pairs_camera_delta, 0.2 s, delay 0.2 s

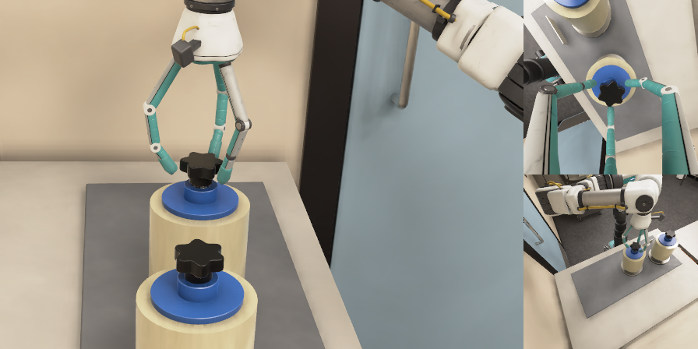R -75 -14 1087, -7 90 43, -68 -36 64, 64, tips 0 -38 199, 33 19 199, -34 19 200. Base. Camera 1524, 7 -90 -43

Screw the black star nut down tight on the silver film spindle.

position x=+0 y=-1 z=+0 rotation rx=+4.5 ry=-58.8 rz=-28.4 grip=-1 thumb thumb_x=+0 thumb_y=+0 thumb_z=+0 index index_x=-1 index_y=+1 index_z=+1 middle middle_x=+0 middle_y=+0 middle_z=+0 | base forward=+0 left=+0 turn_left=+0.0
